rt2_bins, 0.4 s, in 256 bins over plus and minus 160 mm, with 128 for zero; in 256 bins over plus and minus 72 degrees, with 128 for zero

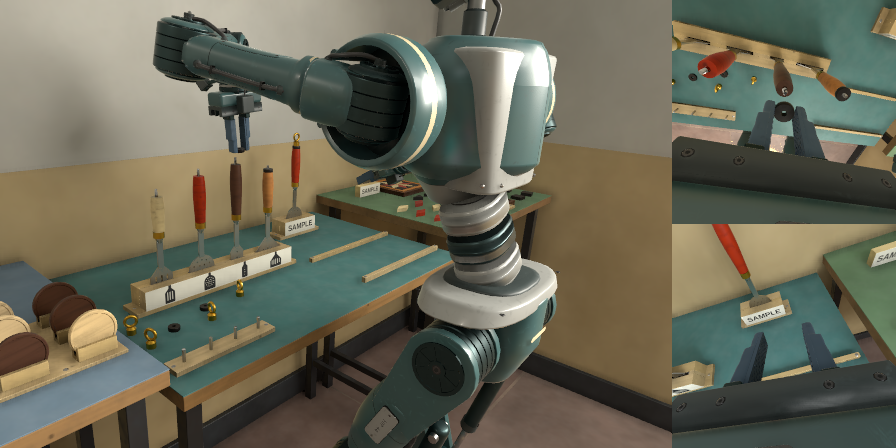R 474 -331 207, 87 -7 -50, -9 -100 0, 42. L 530 77 326, 0 -9 -100, 1 -100 9, 23. Base. Camera -373 782 502, 62 -72 -30, -75 -66 4

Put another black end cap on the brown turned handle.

0 128 128 128 128 128 128 157 134 128 126 128 128 128 255 128 128 128
